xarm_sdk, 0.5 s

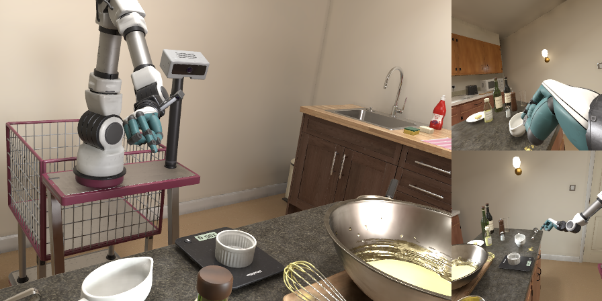R 788 -197 1140, 79 -6 -61, 27 -86 44, 0, tips 21 44 80, 18 48 125, 6 44 74, -10 40 67. Camera 1595 -661 1433, -73 61 -29, 61 78 12
arm.set_servo_cartesian([788.1, -197.2, 1140.1, 144.6, -41.2, 42.5])
arm.set_gripper_position(0)
arm.move_thumb(21.3, 44.1, 80.5)
arm.move_index(17.6, 48.4, 124.8)
arm.move_middle(5.9, 43.8, 74.3)
arm.move_ring(-9.7, 40.0, 66.5)

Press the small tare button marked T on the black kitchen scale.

arm.set_servo_cartesian([834.1, -148.3, 1064.5, 145.9, -30.7, 60.0])
arm.move_thumb(21.5, 44.4, 81.1)
arm.move_index(17.0, 48.9, 125.0)
arm.move_middle(5.9, 43.7, 74.7)
arm.move_ring(-9.7, 40.0, 66.4)
